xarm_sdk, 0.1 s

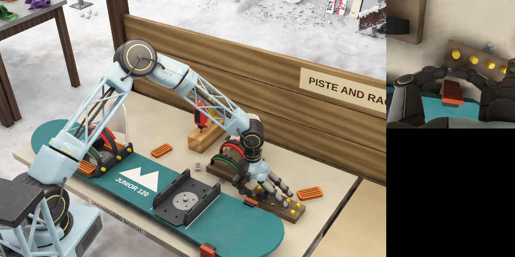R 576 -496 28, -1 -5 -100, -2 -100 5, 14, tips 0 -20 157, 30 125 157, 0 18 160, -30 125 157. Base. Camera -652 -810 1239, 75 33 -58, 36 -93 -6
arm.set_servo_cartesian([575.6, -495.7, 27.8, 177.4, 0.4, -1.4])
arm.set_gripper_position(80)
arm.move_thumb(0.0, -19.9, 157.2)
arm.move_index(30.3, 124.8, 156.6)
arm.move_middle(0.0, 17.7, 160.0)
arm.move_ring(-30.3, 124.5, 157.0)
base.move(0.0, 0.0, 0.0)

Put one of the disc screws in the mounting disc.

arm.set_servo_cartesian([576.1, -495.4, 26.6, 177.3, 0.3, -1.4])
arm.set_gripper_position(73)
arm.move_thumb(0.0, -18.7, 158.0)
arm.move_index(30.3, 124.3, 156.4)
arm.move_middle(0.0, 15.7, 160.0)
arm.move_ring(-30.3, 124.7, 156.8)
